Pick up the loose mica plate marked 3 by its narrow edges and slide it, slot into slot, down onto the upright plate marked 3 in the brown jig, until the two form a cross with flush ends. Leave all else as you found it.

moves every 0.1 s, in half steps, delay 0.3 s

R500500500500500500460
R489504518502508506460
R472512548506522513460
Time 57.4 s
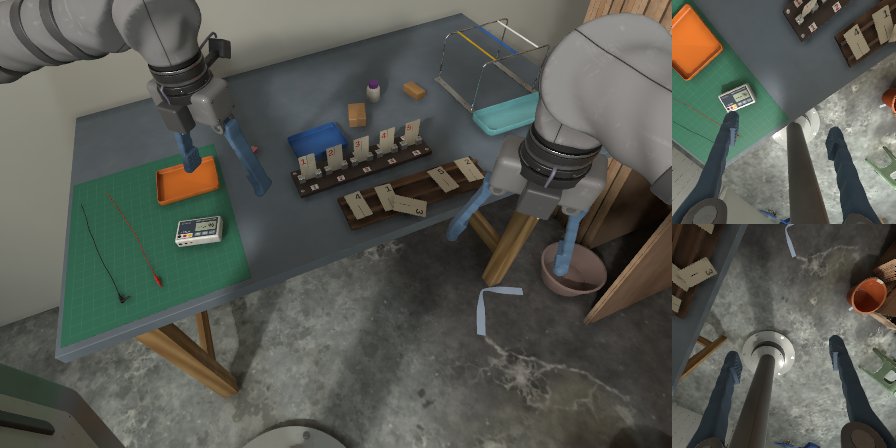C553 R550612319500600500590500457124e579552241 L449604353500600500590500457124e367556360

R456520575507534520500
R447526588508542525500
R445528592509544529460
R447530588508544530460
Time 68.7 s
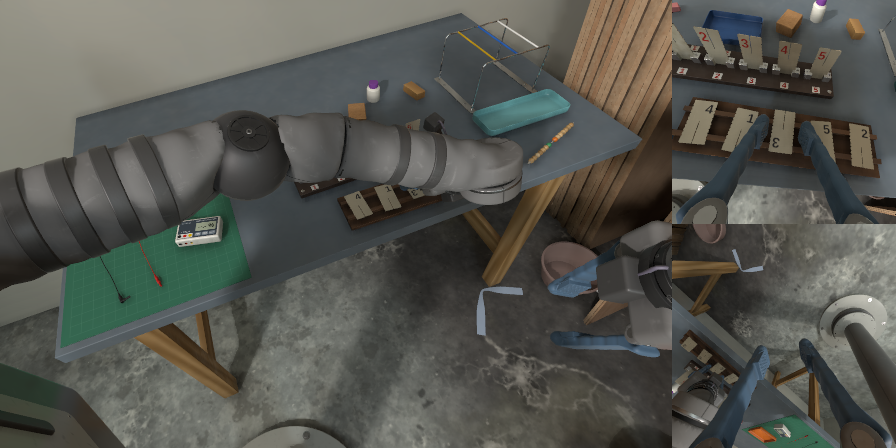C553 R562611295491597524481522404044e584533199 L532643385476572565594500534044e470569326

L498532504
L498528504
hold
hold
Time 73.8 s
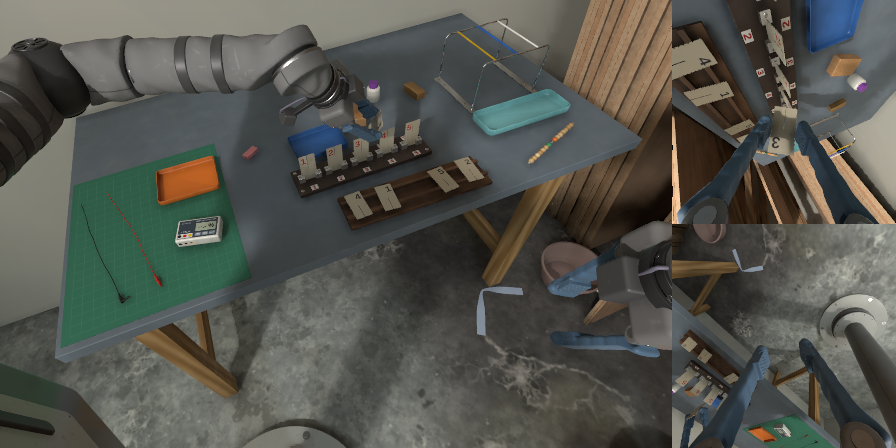C553 R562611295491597524481522404044e584533199 L509621402547578541491459591035e397564365

L480504517464480465500
L482506513466480466500
L485510513471484472500e467542486
L485512510479488479500
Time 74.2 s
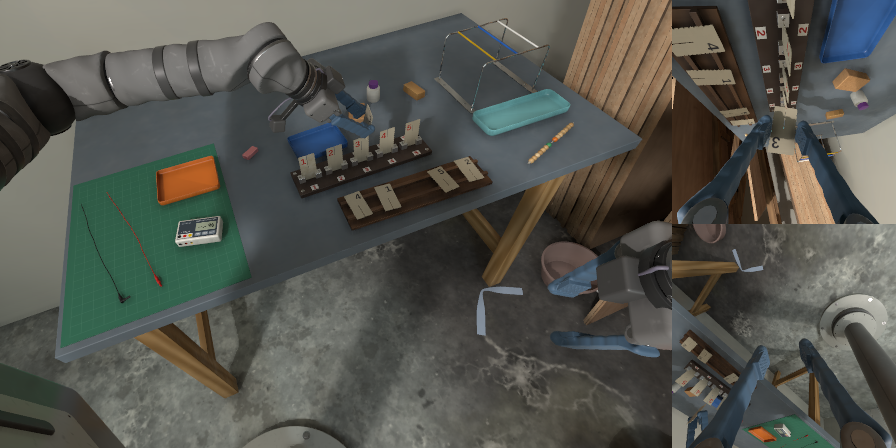C553 R562611295491597524481522404044e584533199 L505621405559574532472481594035e386572363

L491512508487494488500
hold
hold
hold
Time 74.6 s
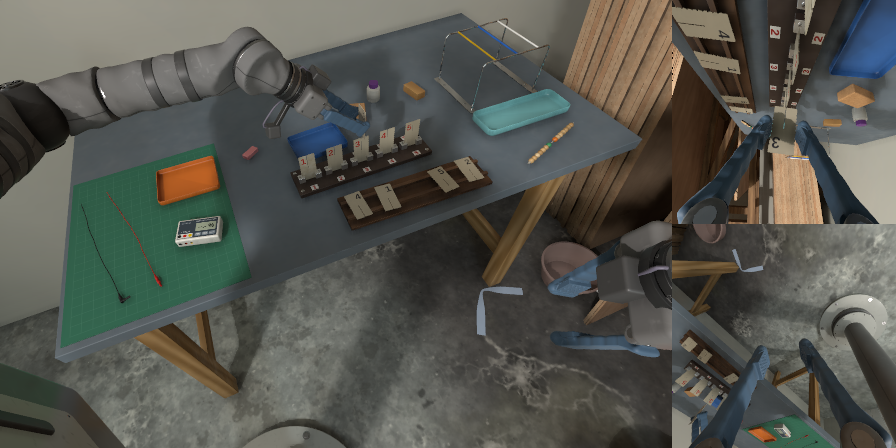C553 R562611295491597524481522404044e584533199 L503623407566570527464498593035e381577361

hold
L500504500
L500506500
L500510500
L500510500
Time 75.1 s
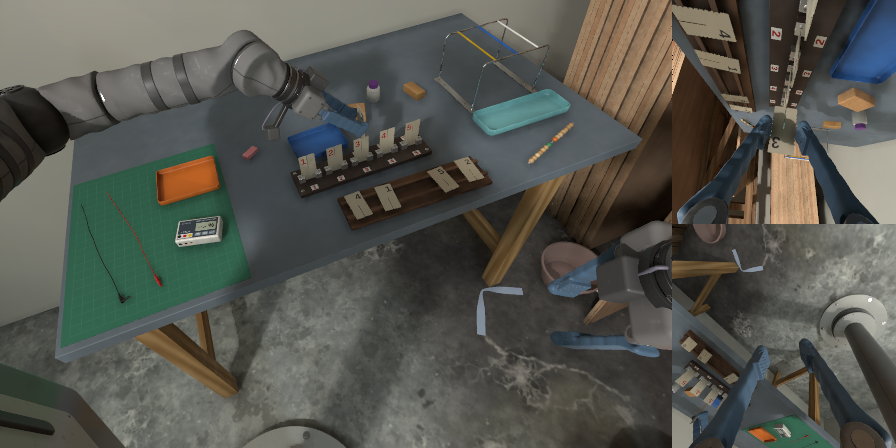C553 R562611295491597524481522404044e584533199 L503623407567570526464500593035e381578361

L500510500
L500508500
L500506500
hold
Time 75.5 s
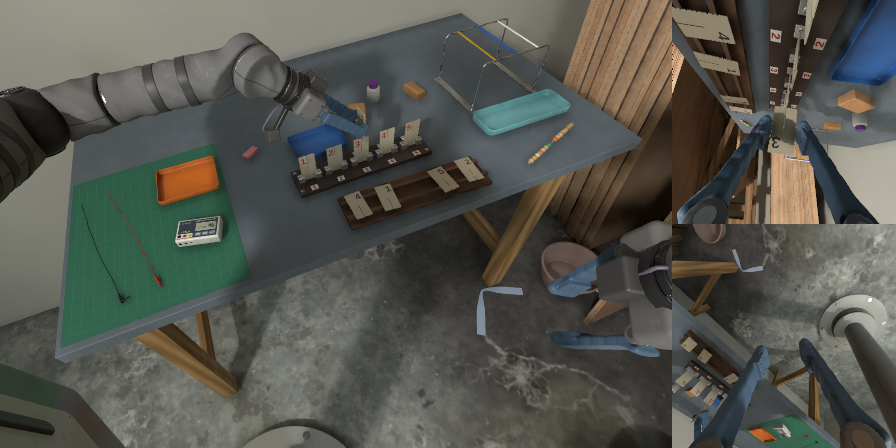C553 R562611295491597524481522404044e584533199 L503624407567570526464500593035e381579361

hold
hold
L500510500
L499520498
L499530498
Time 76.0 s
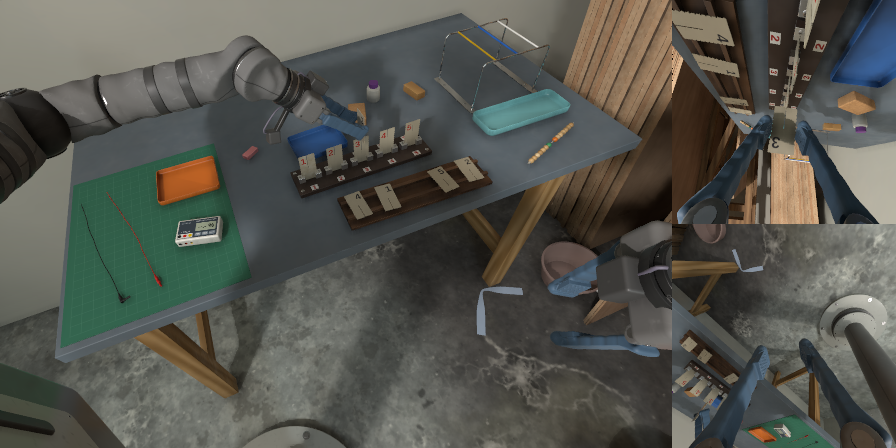C553 R562611295491597524481522404044e584533199 L503625407567570526464500593035e381579361

L499534498
L498532501
L500528500
L500522500
